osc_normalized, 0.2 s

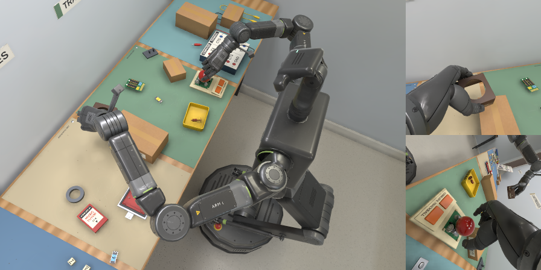R 426 -225 76, 50 4 -86, -7 100 0, 47, tips 15 4 124, 14 89 126, 6 44 74, -10 41 64, -22 40 58. L 628 244 195, 8 -49 -87, -98 -17 0, 72, tips 15 -5 124, 21 -92 126, 4 -92 125, -13 -92 121, -27 -90 109. Base. Camera 186 647 1041, 11 -50 -86, -91 -40 12

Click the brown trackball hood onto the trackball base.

[0.001, -0.109, 0.151, 0.000, 0.000, 0.000, 0.03, 0.000, 0.000, 0.000, 0.000, 0.000, 0.000, 0.000, 0.000, 0.000, 0.000, 0.000, 0.000, 0.000, 0.000, 0.000, -0.114, -0.271, -0.037, 0.001, -0.001, -0.020, -0.19, 0.000, 0.000, 0.000, 0.000, 0.000, 0.000, 0.000, 0.000, 0.000, 0.000, 0.000, 0.000, 0.000, 0.000, 0.000, 0.000, 0.000, 0.000]
